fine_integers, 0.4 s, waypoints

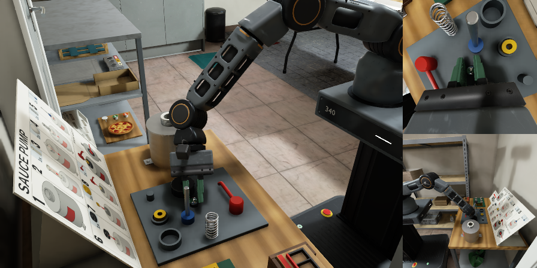R 648 9 36, 27 61 -74, 91 -41 0, 18. Camera 911 534 577, -40 -74 -54, -87 49 -2
64806,913,3598,-21979,-14227,-8410,1761

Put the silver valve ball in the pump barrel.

64663,-195,8059,-23069,-12800,-9347,1075
